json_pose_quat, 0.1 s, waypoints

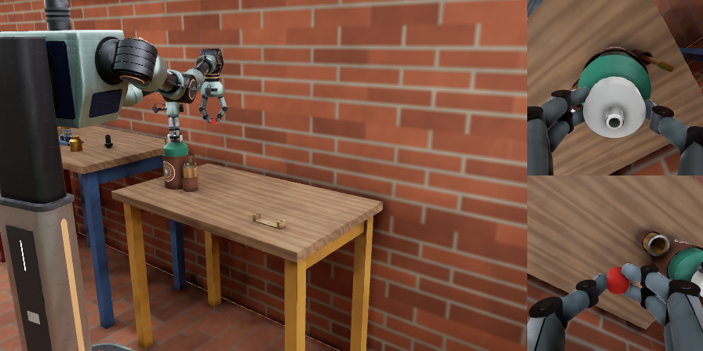R 667 -97 299, 0 0 -100, -35 94 0, 13, tips 0 -15 145, 12 15 145, -12 16 145. L 659 91 215, 1 0 -100, 80 59 0, 51, tips 0 35 145, 12 -33 146, -12 -34 146. Base. Camera -943 -1101 623, 86 42 -28, 44 -90 -1
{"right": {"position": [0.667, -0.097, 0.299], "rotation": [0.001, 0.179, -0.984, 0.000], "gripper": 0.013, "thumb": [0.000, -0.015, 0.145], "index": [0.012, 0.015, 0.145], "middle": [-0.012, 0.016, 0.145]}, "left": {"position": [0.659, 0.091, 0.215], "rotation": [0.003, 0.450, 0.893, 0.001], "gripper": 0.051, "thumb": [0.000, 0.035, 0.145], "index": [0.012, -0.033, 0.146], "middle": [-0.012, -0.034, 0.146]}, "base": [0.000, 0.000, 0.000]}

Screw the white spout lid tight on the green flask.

{"right": {"position": [0.668, -0.097, 0.299], "rotation": [0.001, 0.187, -0.982, -0.001], "gripper": 0.001, "thumb": [0.000, 0.004, 0.135], "index": [0.012, -0.001, 0.139], "middle": [-0.012, -0.002, 0.138]}, "left": {"position": [0.660, 0.091, 0.213], "rotation": [0.003, 0.367, 0.930, -0.001], "gripper": 0.037, "thumb": [0.000, 0.011, 0.138], "index": [0.012, -0.015, 0.142], "middle": [-0.012, -0.015, 0.142]}, "base": [0.000, 0.000, 0.001]}
